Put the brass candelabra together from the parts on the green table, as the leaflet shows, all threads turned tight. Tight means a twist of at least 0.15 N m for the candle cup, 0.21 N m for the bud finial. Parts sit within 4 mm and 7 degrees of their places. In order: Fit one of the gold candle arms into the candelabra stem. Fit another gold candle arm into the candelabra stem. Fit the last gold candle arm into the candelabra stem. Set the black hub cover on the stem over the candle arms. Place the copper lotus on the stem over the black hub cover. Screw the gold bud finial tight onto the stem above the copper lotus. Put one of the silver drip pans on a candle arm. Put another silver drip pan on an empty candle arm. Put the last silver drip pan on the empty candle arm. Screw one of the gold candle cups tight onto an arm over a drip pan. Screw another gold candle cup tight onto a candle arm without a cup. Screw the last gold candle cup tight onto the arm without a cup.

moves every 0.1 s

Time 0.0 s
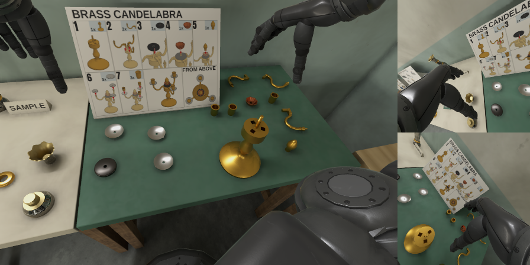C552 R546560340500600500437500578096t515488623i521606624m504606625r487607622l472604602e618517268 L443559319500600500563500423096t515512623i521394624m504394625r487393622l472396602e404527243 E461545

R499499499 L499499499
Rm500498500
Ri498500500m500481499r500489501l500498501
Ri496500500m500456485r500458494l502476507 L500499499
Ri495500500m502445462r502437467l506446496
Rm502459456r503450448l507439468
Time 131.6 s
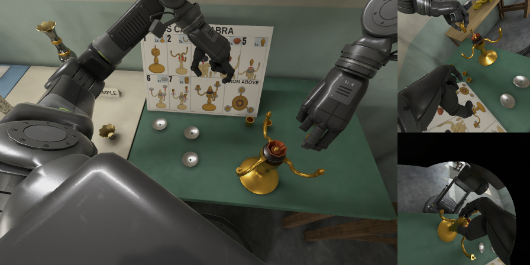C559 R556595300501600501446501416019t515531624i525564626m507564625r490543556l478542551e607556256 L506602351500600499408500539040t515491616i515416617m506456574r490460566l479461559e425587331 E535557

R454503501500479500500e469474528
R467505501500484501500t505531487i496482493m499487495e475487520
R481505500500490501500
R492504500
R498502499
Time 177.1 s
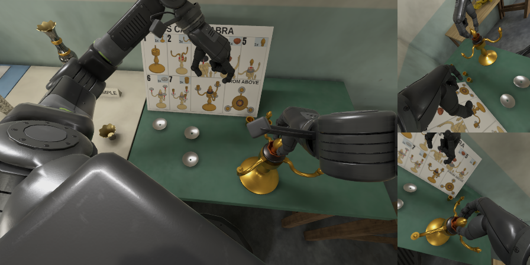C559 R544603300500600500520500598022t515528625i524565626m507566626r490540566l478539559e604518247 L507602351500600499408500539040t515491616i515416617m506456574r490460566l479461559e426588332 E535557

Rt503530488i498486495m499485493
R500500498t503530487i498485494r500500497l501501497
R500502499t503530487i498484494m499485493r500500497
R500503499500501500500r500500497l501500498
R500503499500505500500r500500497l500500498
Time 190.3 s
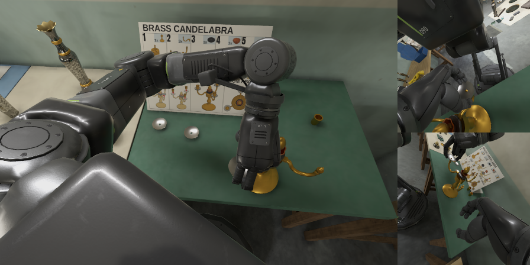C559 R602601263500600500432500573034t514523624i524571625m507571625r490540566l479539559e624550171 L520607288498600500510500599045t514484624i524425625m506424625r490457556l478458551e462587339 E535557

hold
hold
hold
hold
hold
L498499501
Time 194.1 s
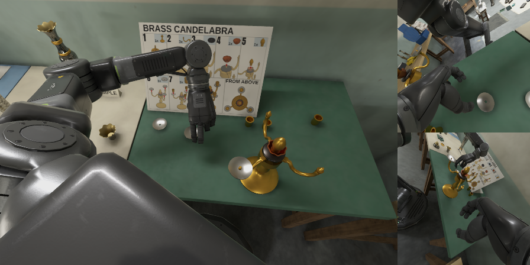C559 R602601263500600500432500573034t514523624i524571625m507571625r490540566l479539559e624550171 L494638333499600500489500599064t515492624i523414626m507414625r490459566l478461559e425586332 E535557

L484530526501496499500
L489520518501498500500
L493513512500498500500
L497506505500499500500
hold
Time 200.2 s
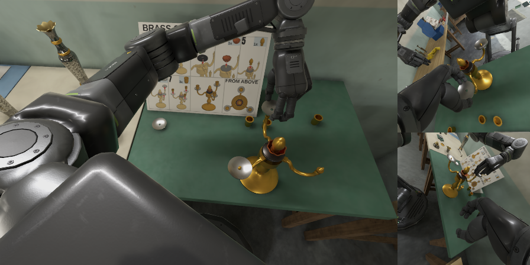C559 R602601263500600500432500573034t514523624i524571625m507571625r490540566l479539559e624550170 L544603327500600500484500599045t515483624i524424626m506423625r490458556l478458551e472576341 E535557

hold
L498499500
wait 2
L498500500
hold
L498502500
L498503500499500501500
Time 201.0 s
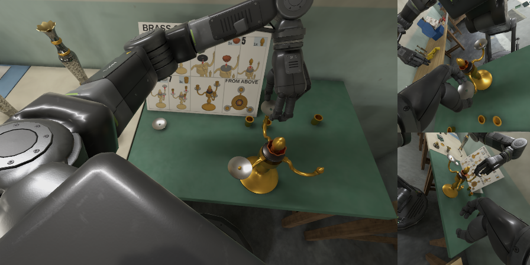C559 R602601263500600500432500573034t514523624i524571625m507571625r490540566l479539559e624550170 L544604327500600500484500599045t515483624i524424626m506423625r490458556l478458551e471576342 E535557

L497506501
L498507500
L498507500
L499506500
hold
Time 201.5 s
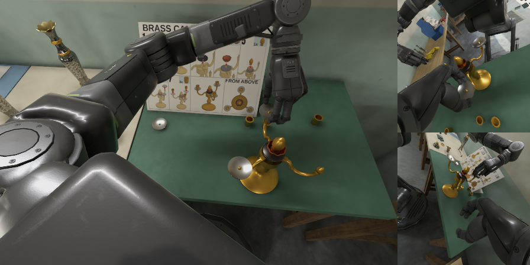C559 R602601263500600500432500573034t514523624i524571625m507571625r490540566l479539559e624550170 L543607327499600499484500599045t515483624i524424626m506423625r490458556l478458551e471578341 E535557

hold
hold
Lt501474494i498513497m501513497r500499500
L498498499t500491499i499504499m500504499
Lt500501500i500499500m499500500r500501500
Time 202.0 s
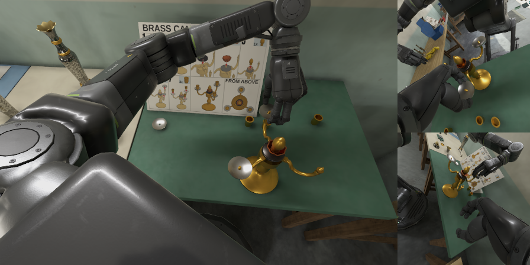C559 R602601263500600500432500573034t514523624i524571625m507571625r490540566l479539559e624550170 L543607327499600499484500599047t515484624i523423625m506422625r490457556l478458551e471578341 E535557

Lt500501500i500499500m499499500r500501500
Lt500501500i500498500m500498500
Lt500501500i500498500m500498500
Lt501506500i500495500m500494500r500500501l500501501
Lt501507500i500493500m501492500r500501504
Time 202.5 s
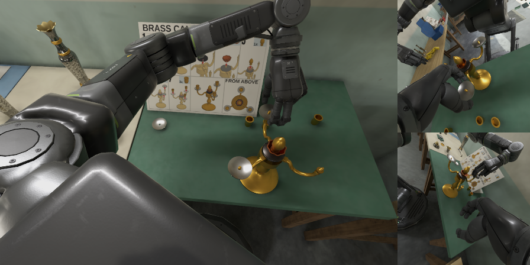C559 R602601263500600500432500573034t514523624i524571625m507571625r490540566l479539559e624550170 L543607327499600499484500599057t515489624i524418626m505417625r490459557l478459551e471578341 E535557

Lt500505500i500495500m501495500r500501507l501502505
Lm501499500r500501506l501501504
L499497500t500499500m500501500
L498494500t500499500r500500502l501501503
L495491501t500501500i500499500m500499500r500500502
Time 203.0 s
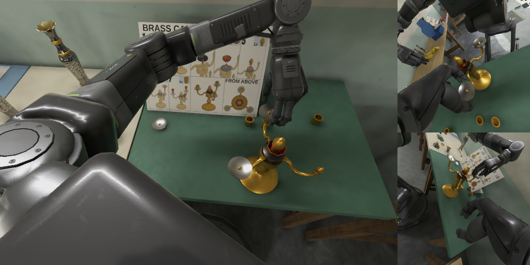C559 R602601263500600500432500573034t514523624i524571625m507571625r490540566l479539559e624550170 L543606327499600499484501599063t515492624i524415625m506414625r490460564l479461557e471577341 E535557

L488492503t500501500m500499500r500500502l500501503
L478497506r500500502
L467505509
L457515511l500499501
L450522513
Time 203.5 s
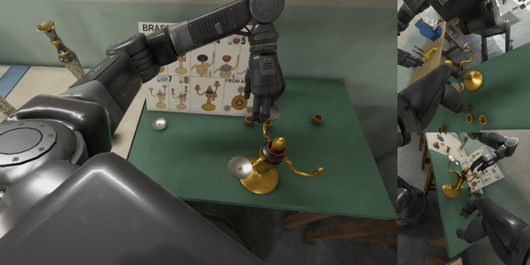C559 R602601263500600500432500573034t514523624i524571625m507571625r490540566l479539559e624550171 L530609331499600499484500599064t515493624i524414625m506414625r490460566l478461559e460579342 E535557

L446527514e447507496
L446528514e447504494
L446528514500501500500e448502491
L446528514
L446527515
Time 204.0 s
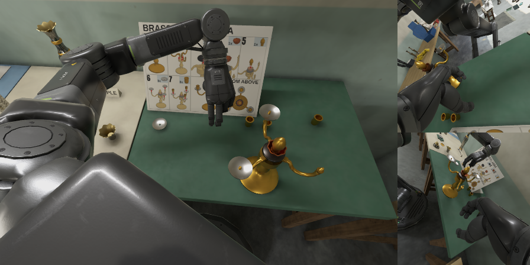C559 R602601263500600500432500573034t514523624i524571625m507571625r490540566l479539559e624550170 L504622338499600499485501599064t515493624i524414625m506414625r490460566l478461560e435581339 E535557

L446528515500500500500
L446528514
L447528514
L447528514501500500500
L447528515
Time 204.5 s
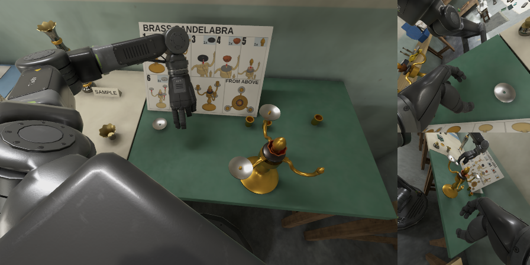C559 R602601263500600500432500573034t514523624i524571625m507571625r490540566l479539559e624550170 L478637344500600500485500599064t515493624i524414625m506414625r490460566l478461560e416579331 E535557

L450526514
L456523512
L465518509
L476512507500500500500
L486507504
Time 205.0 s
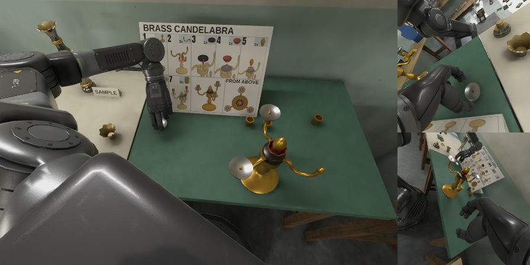C559 R602601263500600500432500573034t514523624i524571625m507571625r490540566l479539559e624550170 L461646349500600500485500599064t515493624i524414625m506414625r490460566l478461560e408576326 E535557

hold
hold
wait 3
L501499500
L503500500
hold
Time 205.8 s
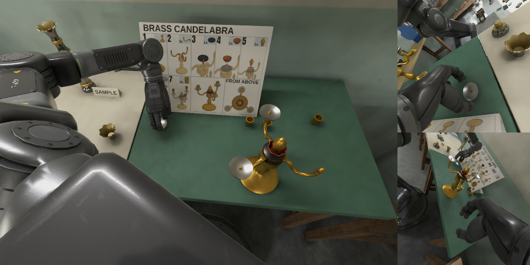C559 R602601263500600500432500573034t514523624i524571625m507571625r490540566l479539559e624550171 L460646350500600500485500599064t515493624i524414625m506414625r490460566l478461560e407576326 E535557

hold
hold
L499503499
L499507499
L499513498
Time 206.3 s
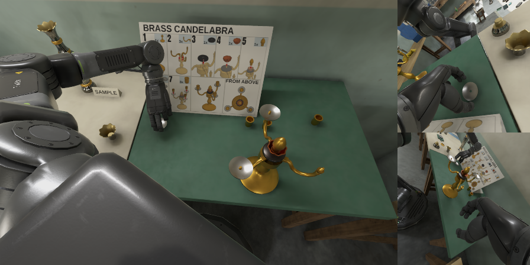C559 R602601263500600500432500573034t514523624i524571625m507571625r490540566l479539559e624550171 L460649349500600500485500599064t515493624i524414625m506414625r490460566l478461560e408577326 E535557

L499515499t500498500i500502500m500503500e503502501
L499513499t500492500i500508500m500508500
L500509500t500488500i500512500m500512500
Lt500489500i500512500m500512500
Lt500498500i500508500
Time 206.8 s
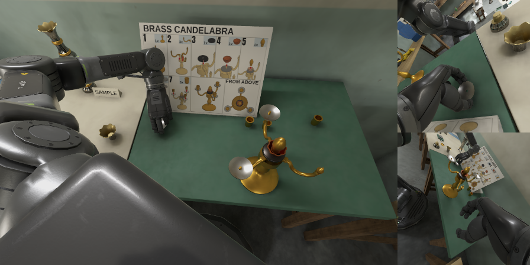C558 R602601263500600500432500573034t514523624i524571625m507571625r490540566l479539559e624550171 L460653349500600500485500599048t515486625i524424626m506423626r490460566l478461560e409579326 E535557

Lt500489498i499503499m500504498r500500499l501500499
Lt502475495i499508498m500509497r500500497l501500497
Lt503464491i498512497m500512496
Lt503467492i499514497m499514496r500500497l501500497
Lt503466491i498517497m499517495r500500497l501500498
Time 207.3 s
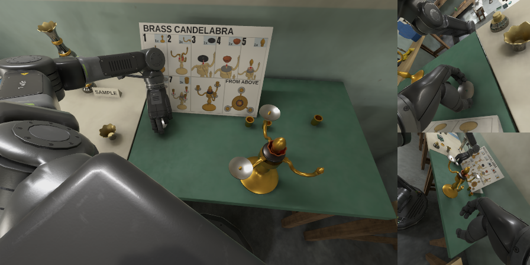C558 R602601263500600500432500573034t514523624i524571625m507571625r490540566l479539559e624550171 L460654349500600500485500599045t515484624i524424625m506423625r490460563l479461556e409579326 E535557

Ll500500498
Lr500500497l500500498
hold
Lr500499497l500499498
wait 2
L500498500t502466490r500499498l500499498
L501494499
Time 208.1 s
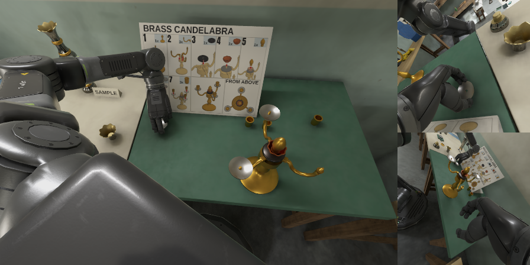C558 R602601263500600500432500573034t514523624i524571625m507571625r490540566l479539559e624550171 L460654349500600500485500599045t515484624i524424625m505423625r490459558l479459552e409579326 E535557

L504486497
L509479495t502467491i498517496r499499499
L518471490
L527466484
L536463479
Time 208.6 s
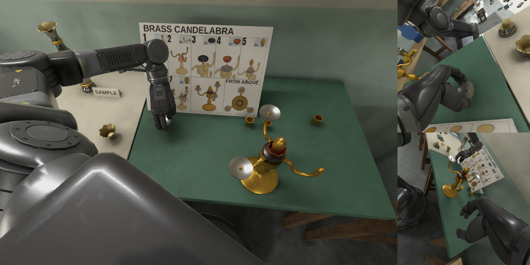C558 R602601263500600500432500573034t514523624i524571625m507571625r490540566l479539559e624550171 L466643346500600500485500599045t515484624i524424625m505423625r490458556l478459551e408576327 E535557

L541462476
L544462474
L545461474
L545462473
L544462474e529503516
